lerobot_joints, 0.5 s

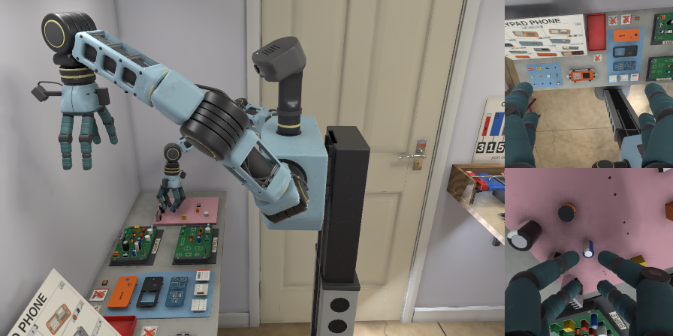R joints 91 63 -118 86 103 -55 -142, 497 -352 38, 7 19 -98, -93 36 0, 18, tips 18 -17 131, 19 17 131, -19 17 131, -19 -17 131. L joints 154 34 -130 63 -47 115 -70, 455 296 534, 0 0 -100, 0 -100 0, 112, tips 19 66 131, 19 -66 131, -19 -66 131, -19 66 131. Torso joints 776. Base. Camera 103 998 813, 4 -91 -41, -100 -5 0
{"right_j1.pos": 91.3, "right_j2.pos": 62.9, "right_j3.pos": -118.3, "right_j4.pos": 85.9, "right_j5.pos": 102.8, "right_j6.pos": -55.5, "right_j7.pos": -141.6, "right_grip.pos": 16, "right_thumb_x.pos": 18.5, "right_thumb_y.pos": -17.4, "right_thumb_z.pos": 131.2, "right_index_x.pos": 18.6, "right_index_y.pos": 17.0, "right_index_z.pos": 131.0, "right_middle_x.pos": -18.6, "right_middle_y.pos": 17.1, "right_middle_z.pos": 131.0, "right_ring_x.pos": -18.6, "right_ring_y.pos": -16.8, "right_ring_z.pos": 131.0, "left_j1.pos": 153.6, "left_j2.pos": 33.6, "left_j3.pos": -130.1, "left_j4.pos": 62.8, "left_j5.pos": -46.6, "left_j6.pos": 114.9, "left_j7.pos": -69.7, "left_grip.pos": 100, "left_thumb_x.pos": 18.6, "left_thumb_y.pos": 66.1, "left_thumb_z.pos": 131.0, "left_index_x.pos": 18.6, "left_index_y.pos": -66.1, "left_index_z.pos": 131.0, "left_middle_x.pos": -18.6, "left_middle_y.pos": -66.1, "left_middle_z.pos": 131.0, "left_ring_x.pos": -18.6, "left_ring_y.pos": 66.1, "left_ring_z.pos": 131.0, "t1.pos": 776.1, "forward.pos": 0.0, "left.pos": 0.0, "turn_left.pos": 0.0}

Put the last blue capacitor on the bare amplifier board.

{"right_j1.pos": 90.5, "right_j2.pos": 61.9, "right_j3.pos": -119.6, "right_j4.pos": 85.0, "right_j5.pos": 103.0, "right_j6.pos": -53.2, "right_j7.pos": -141.8, "right_grip.pos": 14, "right_thumb_x.pos": 18.5, "right_thumb_y.pos": -14.8, "right_thumb_z.pos": 131.2, "right_index_x.pos": 18.6, "right_index_y.pos": 14.4, "right_index_z.pos": 130.9, "right_middle_x.pos": -18.6, "right_middle_y.pos": 14.7, "right_middle_z.pos": 131.0, "right_ring_x.pos": -18.6, "right_ring_y.pos": -14.3, "right_ring_z.pos": 130.9, "left_j1.pos": 153.6, "left_j2.pos": 33.7, "left_j3.pos": -130.1, "left_j4.pos": 62.9, "left_j5.pos": -46.6, "left_j6.pos": 114.9, "left_j7.pos": -69.7, "left_grip.pos": 100, "left_thumb_x.pos": 18.6, "left_thumb_y.pos": 66.1, "left_thumb_z.pos": 131.0, "left_index_x.pos": 18.6, "left_index_y.pos": -66.1, "left_index_z.pos": 131.0, "left_middle_x.pos": -18.6, "left_middle_y.pos": -66.1, "left_middle_z.pos": 131.0, "left_ring_x.pos": -18.6, "left_ring_y.pos": 66.1, "left_ring_z.pos": 131.0, "t1.pos": 776.5, "forward.pos": -0.1, "left.pos": 0.0, "turn_left.pos": 0.0}
